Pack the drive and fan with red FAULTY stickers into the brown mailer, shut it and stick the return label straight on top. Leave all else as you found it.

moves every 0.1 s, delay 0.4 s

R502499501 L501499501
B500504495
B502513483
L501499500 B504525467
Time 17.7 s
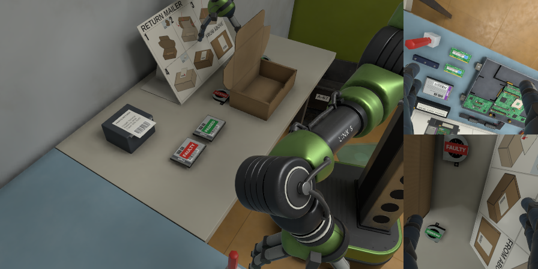C546 R510650509500600500404500527126t500425646i512574647m488574647e575566515 L534643304500600500596500473126t500575645i512426647m488426647e579584370

R501499498 B506536453
B508544443
B509547439
B508545441
B507540447
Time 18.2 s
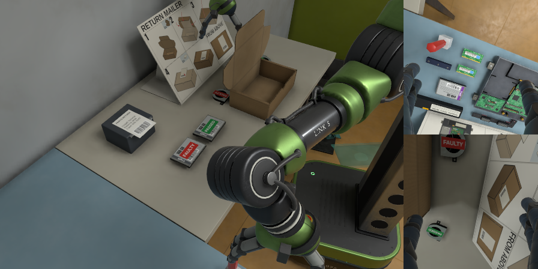C546 R511650513500600500406500534126t500425646i512574647m488574647e575565514 L521642307500600500594500466126t500575645i512426647m488426647e572584368

B505531458
B503520473
B501507489
hold
hold
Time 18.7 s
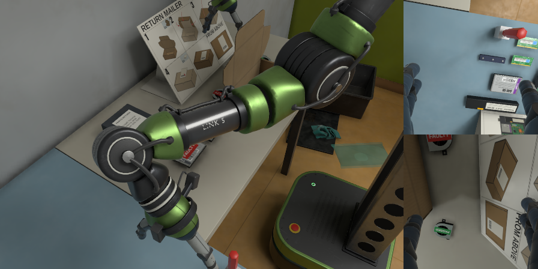C546 R513650520501600500415500553126t500425646i512574647m488574647e578566509 L479644317501600500585500447126t500575645i512426647m488426647e544584367

hold
hold
hold
hold
hold
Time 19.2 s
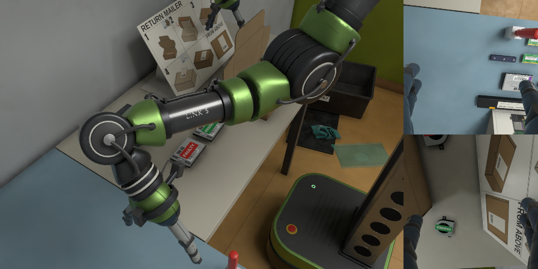C546 R515650523500600500417500555126t500425646i512574647m488574647e579567508 L475642321500600500583500445126t500575645i512426647m488426647e538585368

hold
hold
hold
hold
hold
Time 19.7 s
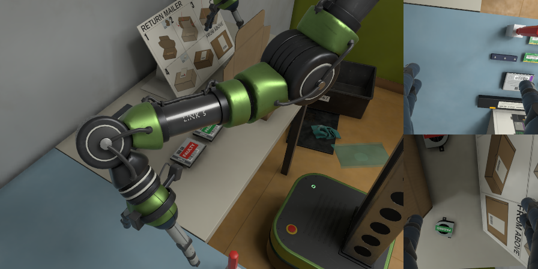C546 R514650522500600500417500555126t500425646i512574647m488574647e578566508 L474643320500600500583500445126t500575645i512426647m488426647e537584368

R501501502501499502500t500505500i500495500m500495500 L501505511499501504500t500495500i500505500m500505500
R502504505501497505500t500512500i500488500m500488500 L501510525498502509500t500488500i500512500m500512500
R504508511502493510500 L502519546497503515500t500488500i500512500m500512500
R506510516503489515500t500511499i500490499m500490499 L502524563496503518500t500489500i500511500m500511500
R511511522505483520500t500511499i500489499m500489499 L504527575498502518500t500489500i500511500m500511500
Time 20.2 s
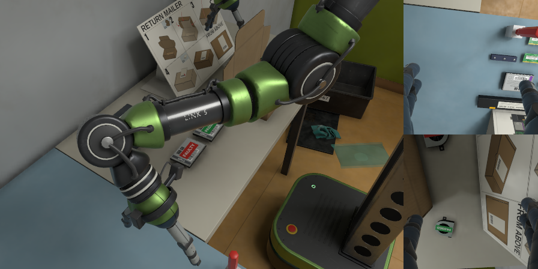C546 R515650522500600500417500555126t500425646i512574647m488574647e578566508 L474643320500600500583500445126t500575645i512426647m488426647e537584368

R516510525506479523500t500511500i500489500m500489500 L506526580501501515500t500494500i500501500m500501500
R524506526508475524500t500512500i500488500m500488500 L508524581504500511500t500493501i500505501m500505501
R532499523509473523500t500513500i500488500m500488500 L509523581506500508500t500498500i500502500m500502500
R541491520510471520500t500507500i500495500m500495500 L509523581506500506500t500496500
R549485518510469516500t500502500i500498500m500498500 L509522582507501505500t500498499i500502499m500502499
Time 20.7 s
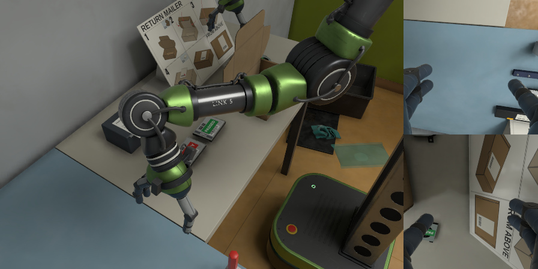C546 R515654528482598502411483543097t500443645i512556646m488556646e588577507 L474652342480598496580514442097t500558646i512443647m488443647e551595380

R555482516509465511500t500505500i500496500m500496500 L510522582506501503500i500503499m500503499
R559482516509462506500t500514499i500489500m500489500 L510521583506501501500t500492500i500506500m500506500
R561484514508459502500t500503500i500497500m500497500 L511521583505501498500t500499500i500502500m500502500
R561486512507458499500t500498500 L510519580504501495500t500501500
R553490508506463498500 L509515568503501494500
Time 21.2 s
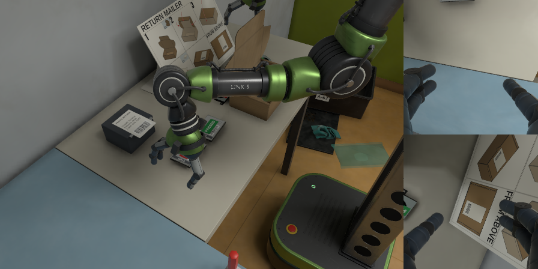C546 R529652538453588500412453502074t500454645i512545647m488545647e615596502 L476662376469595503578527443089t500553646i512446647m488446647e565601391

R542493505504470497500 L507511552502500494500
R526496502503481498500 L505506531502500496500
R514498501
hold
hold
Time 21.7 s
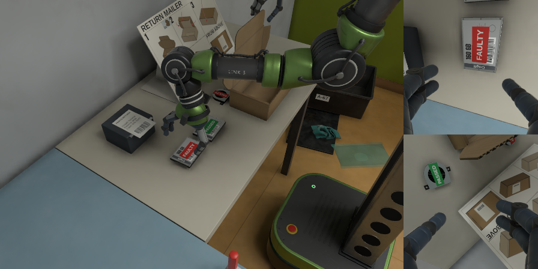C546 R552646543456588482426453451067t500458645i512541647m488541647e634602497 L479670408473596508578526444085t500552646i512449647m488449647e566601398

hold
hold
hold
hold
hold
hold
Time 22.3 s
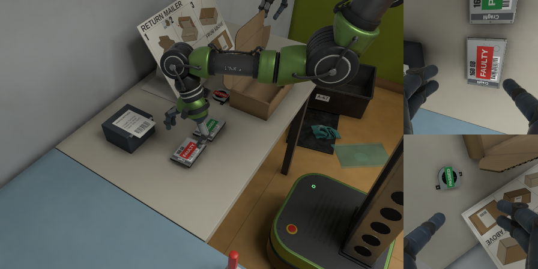C546 R557646543460589479432455442068t500457645i512542647m488542647e638603495 L480671413476597509579525444086t500552646i512449647m488449647e563600400

R503499499500498501500 L502502499499499498500
R506498499501495501500 L502507499498498495500
R511497499503491502500 L502514498496497489500
R514497499504489503500 L502521497495495485500
R516497499505487504500 L501527496495495484500
R516497499505487504500 L502530496495495485500
R517497499505486504500 L502527497497497490500
R517496499505486504500 L503522498t500496500i500504500m500504500
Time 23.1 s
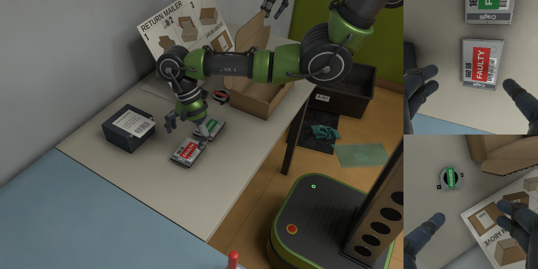C546 R559645543460589478437455437068t500457645i512542647m488542647e639603495 L481674413483598506582518445086t500552646i512449647m488449647e560599400

R518496498505486504500 L502516499t500488500i500512500m500512500
R518496497505487504500 L502510499
R518496497506487504500 Lt500488500i500512500m500512500
R518496497506487504500 Lt500499500i500501500m500501500
R518496497506487503500 L502501500t500496500i500503500m500503500
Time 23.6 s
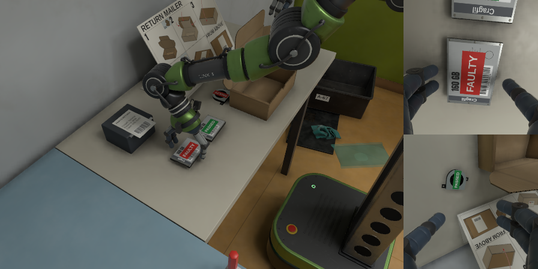C546 R565644543459588476453457423068t500457645i512542647m488542647e646604490 L481686412499600501586501449083t500551646i512451647m488451647e543592404

R518496497506487503500 Lt500493499i500505499m500505499
R517496496505488503500 Lt500492499i500507499m500507499
R516497496505488503500 L501500500t500491499i500508499m500508499
R514497497504490503500 Lt500491499i500509500m500508500
R512498498504492502500
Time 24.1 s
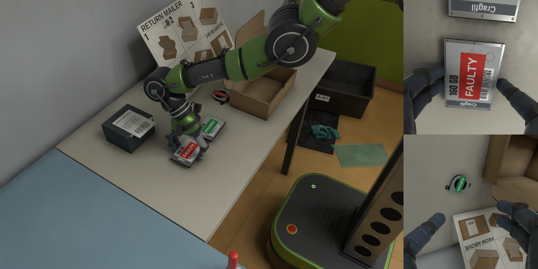C546 R572642542459588475471462412068t500457645i512542647m488542647e653604484 L481688411499600501586501449067t500542646i512458647m488458647e541590404

R510498498503494502500 L501498500i500508500
R509498498503494501500 L501496500
R508498498502495502500 L501494500
R508498498502495502500 L501491500
R508498498502496501500 L501491500
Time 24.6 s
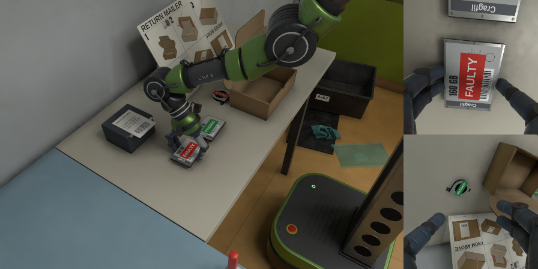C546 R578641540460588475486467407068t500457645i512542647m488542647e658604479 L481688412499600501586501449065t500541645i512459647m488459647e541590404

R506498499502496501500 L501492499
R504499499
hold
L501498500
hold
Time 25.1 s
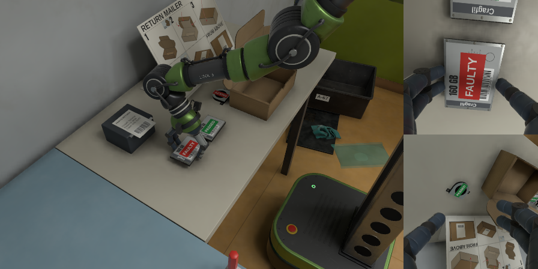C546 R581641540460588475493470405068t500457645i512542647m488542647e660603476 L481686412499600501586501449065t500541645i512459647m488459647e543591404

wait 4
R502499500
hold
hold
R502499499 L501491500501501503500
L502483501502502507500
L511474504504507512500
L521468509505512516500
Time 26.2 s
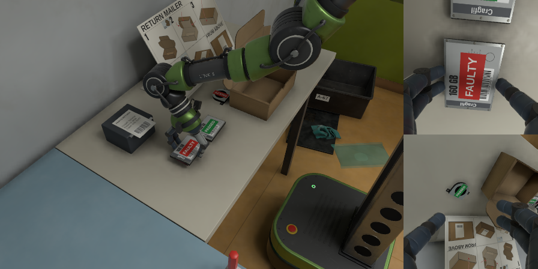C546 R582641540460588475495470405068t500457645i512542647m488542647e661603475 L481685411499600501586501449065t500541645i512459647m488459647e544592404

R502500500 L537468518504519519500
L551470527503525520500
L561473536502531517500
L566474541500534513500
L566476546499537509500
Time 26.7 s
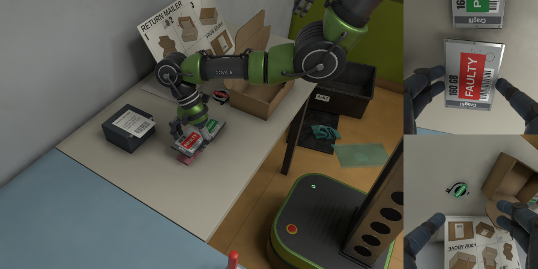C546 R582640539460588475495470405068t500457645i512542647m488542647e661603475 L484677413485599506580515442065t500541645i512459647m488459647e557598401

L565480550498540505500
L563484554497542503500
L561488558496543501500
L558493562495542500500
L555497565494542499500
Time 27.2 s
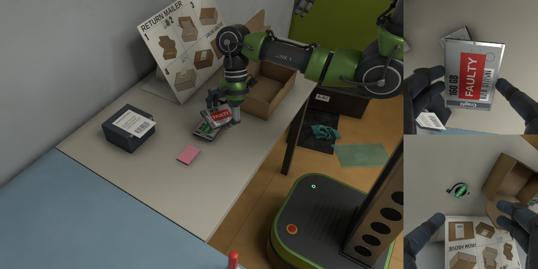C546 R582641540460588475495470405068t500457645i512542647m488542647e661603475 L509666430471594517542529414065t500541645i512459647m488459647e590604394

L551502569493540498500
L548506572492538496500
L544509574488534494500
L541510574485530493500
L533509563485524494500
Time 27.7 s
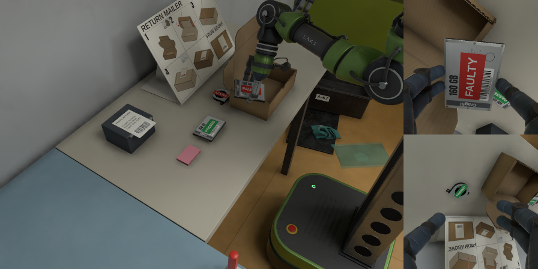C546 R582641540460588475495470405068t500457645i512542647m488542647e661603475 L532662455482595524486522403065t500541645i512459647m488459647e595604387

L525506548488517495500
L516503528492510497500
hold
hold
hold
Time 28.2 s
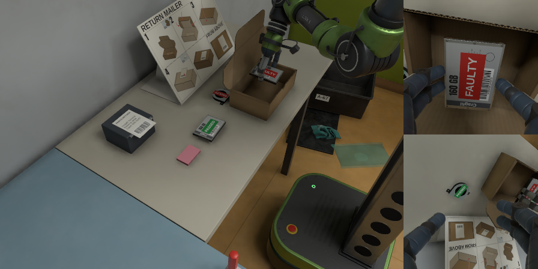C546 R582641540460588475495470405068t500457645i512542647m488542647e661603475 L549666484498599511447508416065t500541645i512459647m488459647e585603408

hold
hold
hold
hold
L500500499
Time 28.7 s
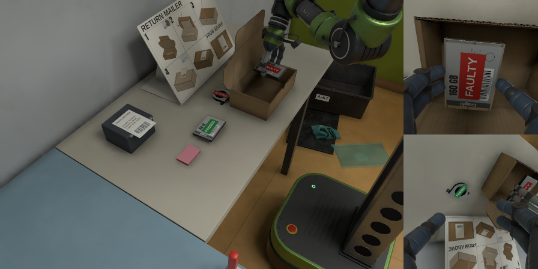C546 R582641540460588475495470405068t500457645i512542647m488542647e661603475 L552667488500600505442505419065t500541645i512459647m488459647e584601417

hold
hold
hold
L501507499499499500500
L503516500497498500500
L504527500496498499500
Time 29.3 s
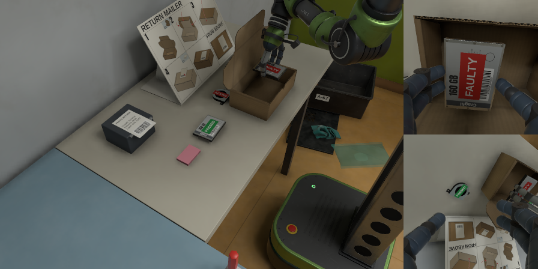C546 R582641540460588475495470405068t500457645i512542647m488542647e661603475 L551667489500600506442505419065t500541645i512459647m488459647e584601417

L504535500496498499500
L503538499
L502538499
L501532499
L501525498t500493499i500506499m500506499
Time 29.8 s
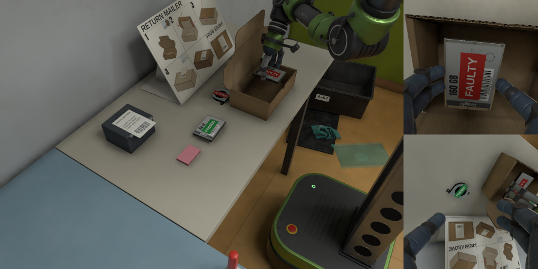C546 R582641540460588475495470405068t500457645i512542647m488542647e661603475 L552673489501600502443502418065t500541645i512459647m488459647e583601419

L501516499t500498500i500502500m500502500
L501510499t500501500i500499500m500499500
Lt500502500i500498500m500498500
Lt500503500i500496500m500496500
hold
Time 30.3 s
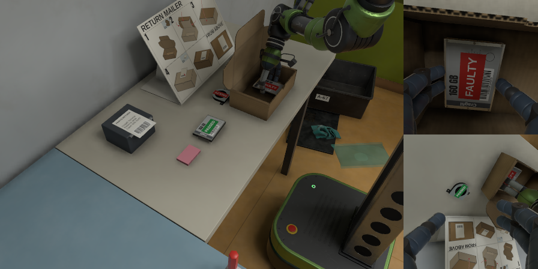C546 R582641540460588475495470405068t500457645i512542647m488542647e661603475 L552687489501600501444501417066t500542645i512459647m488459647e582599425

Lt500502500i500498500m500498500
Lt500502500
hold
Lt500502500
hold
L500500498
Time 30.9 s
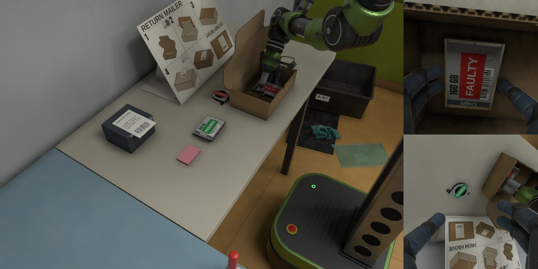C546 R582641540460588475495470405068t500457645i512542647m488542647e661603475 L553689489501600501444501417073t500545645i512455647m488455647e582598426

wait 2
L500493498t500503500i500498500m500498500
L501484498501500500500t500504500
L500468499502501500500t500502500
L500455497503501501500
L498449491507497501500t500499500
L496452480513491502500t500500501i500499500m500499500
L491461462521480504500
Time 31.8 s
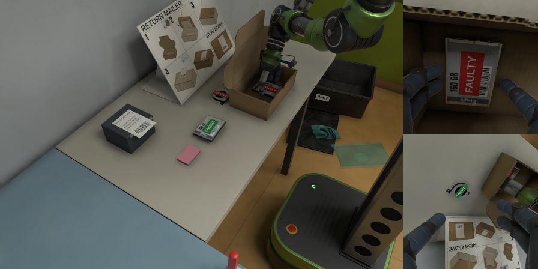C546 R582641540460588474495470405068t500457645i512542647m488542647e661603475 L553686488501600501444502417078t500549645i512454647m488454647e582599425

L487469446526469505500i500499500m500499500
L480472434527457504500
L474472429526448502500
L467473430523442501500t500500499
L461475435520439500500
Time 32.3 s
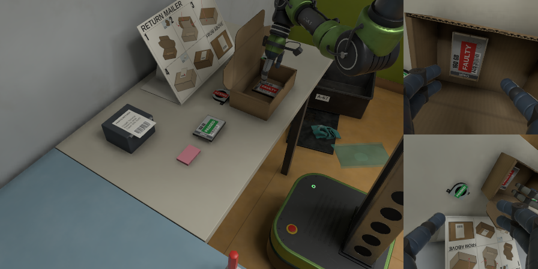C546 R582641540460588474495470405068t500457645i512542647m488542647e661603475 L551668482497598518455514412079t500549646i512453647m488453647e585603409

L454478442517438499500
L448481449516438498500
L440484457515438497500
L433488465515439496500
L425494477515441494500
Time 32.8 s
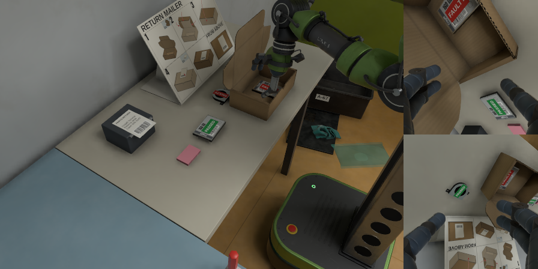C546 R582641539460588475495470405068t500457645i512542647m488542647e661603475 L537657455470588538524545414079t500549645i512453647m488453647e599603380

L420499489514444491500
L421507507512449485500
L427513523510454480500
L446520541506461475500
L468523554503466471500
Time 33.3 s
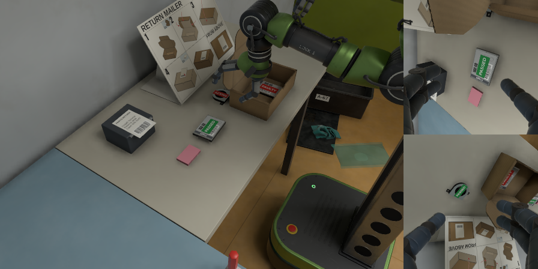C546 R582641540460588475495470405068t500457645i512542647m488542647e661603475 L510652440449584520579555474079t500549645i512453647m488453647e600604387

L497525563501470472500
L521526566501471475500
L541526564502470480500
L552525559503468485500
L553521549503470489500
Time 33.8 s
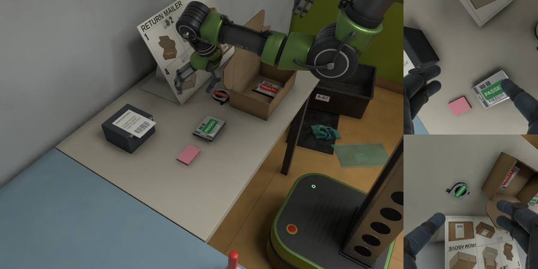C546 R582641540460588475495470405068t500457645i512542647m488542647e661603475 L486660452471596503591527532079t500549645i512453647m488453647e567601405

L547517537502475492500
L532510523501484495500
L517506511501492497500
hold
L503501500501499500500
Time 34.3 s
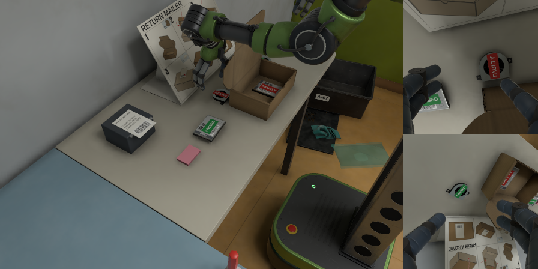C546 R582641540460588475495470405068t500457645i512542647m488542647e661603475 L502670477496600498572505569079t500549645i512453647m488453647e560597415

hold
hold
hold
hold
L501506500500501500500
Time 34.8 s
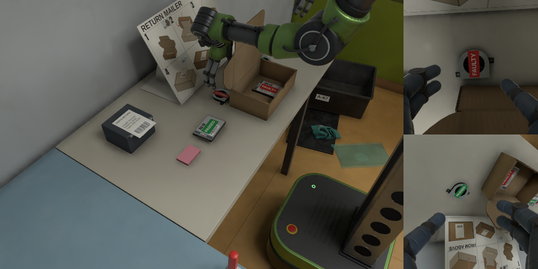C546 R582641540460588475495470405068t500457645i512542647m488542647e661603475 L508672481499600498565502576079t500549645i512453647m488453647e563598415

L501514501500502500500
L502525502500503500500
L503533501500504500500
L504536501
L503533500
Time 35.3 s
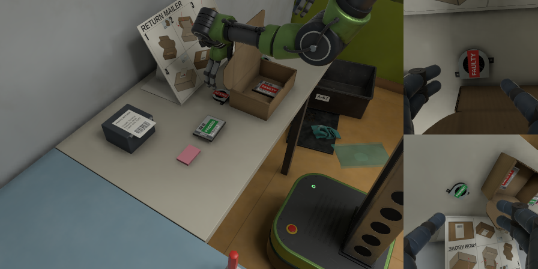C546 R582641540460588475495470405068t500457645i512542647m488542647e661603475 L508673481499600499565502576079t500549645i512453647m488453647e563598415

L502526499
L501518499t500495500i500504500m500504500
L501512499t500487500i500512500m500512500
L501507499
L500504499t500488500i500512500m500512500
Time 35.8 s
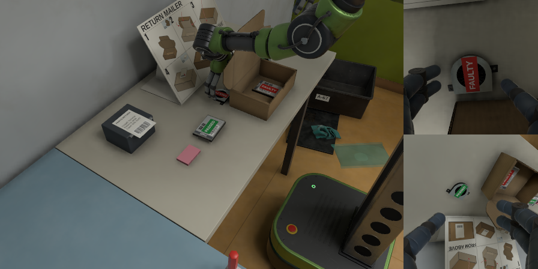C546 R582641540460588475495470405068t500457645i512542647m488542647e661603475 L509686482499600498568502573079t500549645i512453647m488453647e559596419

Lt500498500i500501500m500501500
Lt500495500i500503500m500504500
Lt500492499i500505499m500506499
Lt500491499i500506499m500507499
Lt500490499m500508499
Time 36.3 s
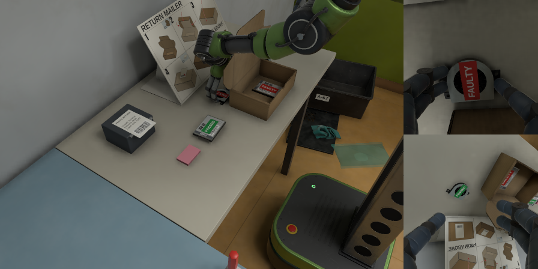C546 R582641540460588475495470405068t500457645i512542647m488542647e661603475 L509690482499600499568501573059t500539645i512463647m488463647e557594421

Lt500490499i500506499
hold
L501502498
L501500498
L501496498
L501492498
L501490498
L501490499
hold
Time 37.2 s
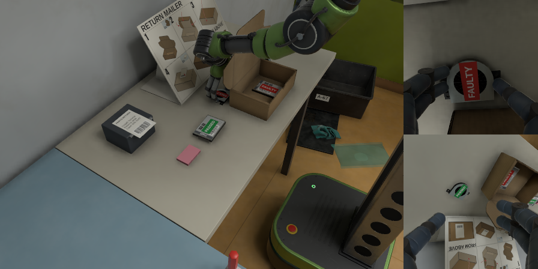C546 R582641540460588475495470405068t500457645i512542647m488542647e661603475 L509690482499600499568501573056t500538645i512464646m488464646e557594421

hold
hold
hold
hold
L501492499
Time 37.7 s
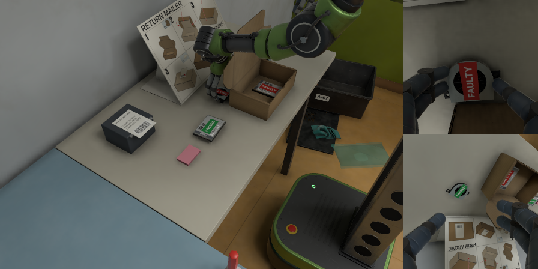C546 R582641540460588475495470405068t500457645i512542647m488542647e661603475 L509687482499600499568502573056t500537645i512464646m488463646e559595419

L500484498500501501500
L492476494501507503500
L482472487502515506500
L466476474502529510500
L455480461501543514500
L453481450499552516500
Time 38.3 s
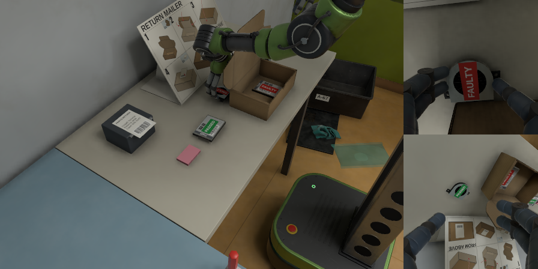C546 R582641540460588475495470405068t500457645i512542647m488542647e661603475 L509685482499600499568502573056t500537645i512464646m488463646e560596419

L461478444497556517500
L478474441495556521500
L495470441495555525500
L516469446493555527500
L531468452491556525500
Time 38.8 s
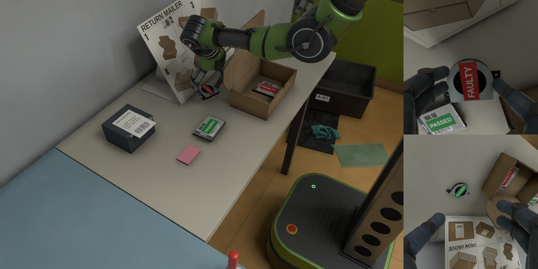C546 R582641540460588475495470405068t500457645i512542647m488542647e661603475 L495676471484599505592513538056t500537645i512464646m488463646e558596415

L544471462487557521500
L551474471484557516500
L554479482481558510500
L555484492479558506500
L553490502478558501500
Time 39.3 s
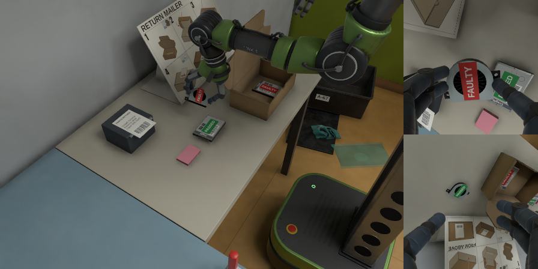C546 R582641539460588475495470405068t500457645i512542647m488542647e661603475 L493664449462590520582543463056t500537645i512464646m488463646e575603402

L550496510478558498500
L545503518479558496500
L540510524480559495500
L534516528482559496500
L528518531485560497500
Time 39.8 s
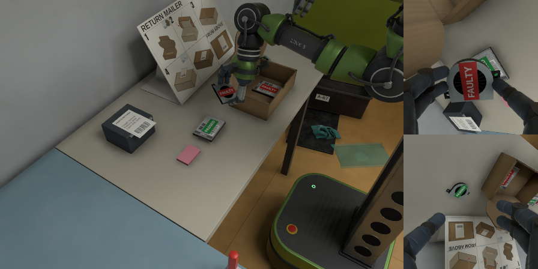C546 R582641540460588475495470405068t500457645i512542647m488542647e661603475 L514656442470591528519534408056t500537645i512464646m488463646e595604389

L525517532487560499500
L522515533490561500500
L519513533491561501500
L517512532492558501500
L513510528494548501500
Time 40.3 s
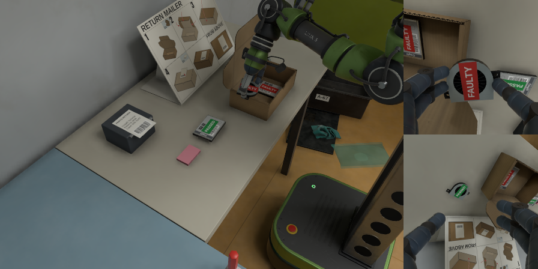C546 R582641540460588475495470405068t500457645i512542647m488542647e661603475 L531660452494599516442510419056t500537645i512464646m488463646e594604388

L509507521496536501500
L506504512498522501500
hold
hold
hold
